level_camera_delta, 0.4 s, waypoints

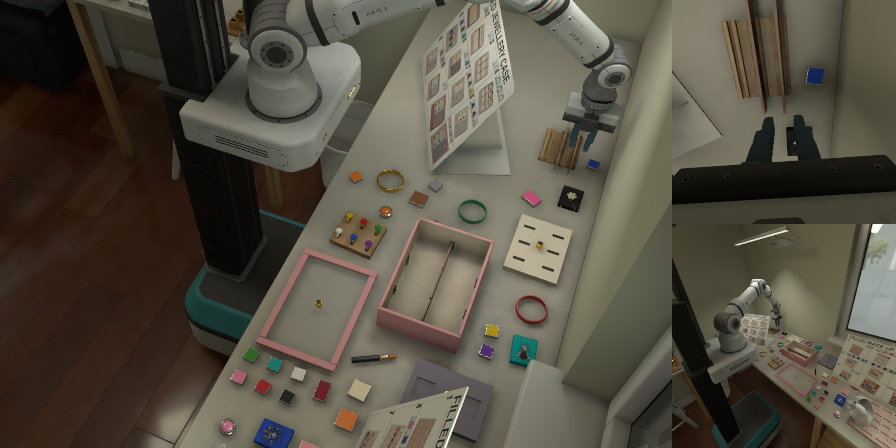R 552 1180 1112, -1 100 -1, 92 1 -38, 22. Base. Camera 1279, 0 80 60, 100 0 0

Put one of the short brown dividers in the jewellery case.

R518503543500500500500
